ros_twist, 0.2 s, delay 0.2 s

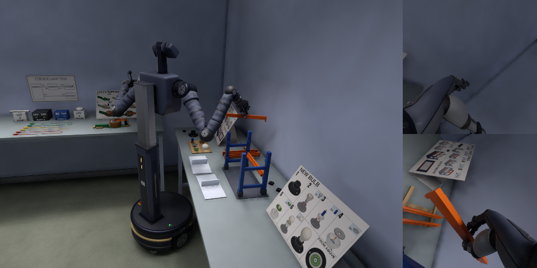R 319 -538 344, 17 -52 -84, 92 38 -4, 16, tips 15 31 124, 24 63 125, 6 63 125, -10 43 56, -22 42 51. L 306 488 441, 77 -63 -5, -64 -77 -9, 96, tips 15 12 123, 21 -106 124, 4 -106 125, -13 -107 122, -28 -104 102. Base. Camera -1060 -1360 855, 69 61 -38, 67 -74 3

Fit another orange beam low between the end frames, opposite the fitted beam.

right_twist: {linear: {x: 0.006, y: 0.002, z: -0.003}, angular: {x: 0.00, y: 0.00, z: 0.00}}
right_gripper: {position: 0.002}
right_thumb: {thumb_x: 0.000, thumb_y: 0.000, thumb_z: 0.000}
right_index: {index_x: 0.000, index_y: 0.000, index_z: 0.000}
right_middle: {middle_x: 0.000, middle_y: 0.000, middle_z: 0.000}
right_ring: {ring_x: 0.000, ring_y: 0.000, ring_z: 0.000}
right_little: {little_x: 0.000, little_y: 0.000, little_z: 0.000}
left_twist: {linear: {x: 0.000, y: 0.000, z: 0.000}, angular: {x: 0.00, y: 0.00, z: 0.00}}
left_gripper: {position: 0.096}
left_thumb: {thumb_x: 0.000, thumb_y: 0.000, thumb_z: 0.000}
left_index: {index_x: 0.000, index_y: 0.000, index_z: 0.000}
left_middle: {middle_x: 0.000, middle_y: 0.000, middle_z: 0.000}
left_ring: {ring_x: 0.000, ring_y: 0.000, ring_z: 0.000}
left_little: {little_x: 0.000, little_y: 0.000, little_z: 0.000}
cmd_vel: {linear: {x: 0.128, y: -0.002}, angular: {z: -0.18}}
